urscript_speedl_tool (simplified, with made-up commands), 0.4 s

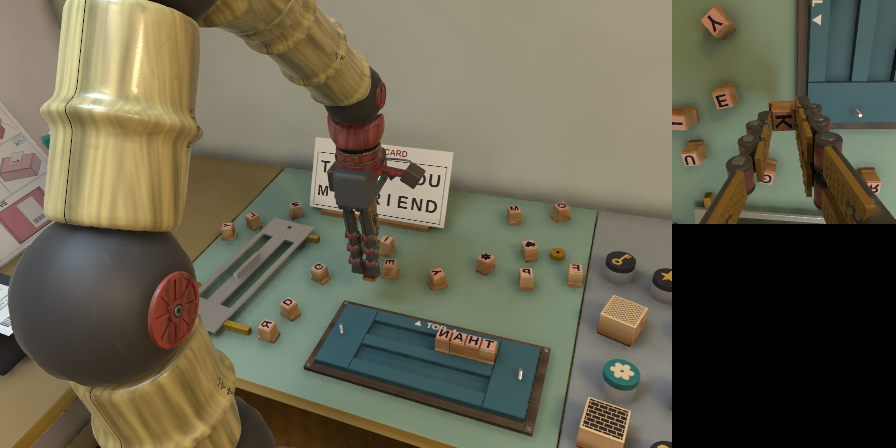R -13 576 720, -1 100 0, -39 0 -92, 21. Base. Camera 675, -7 57 82, 99 11 0

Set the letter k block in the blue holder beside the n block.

speedl(in_tool([0.208, 0.137, 0.024, 0.01, -0.01, 0.05]), a=5)
rq_move(219)
set_base([0.000, 0.000, 0.000])
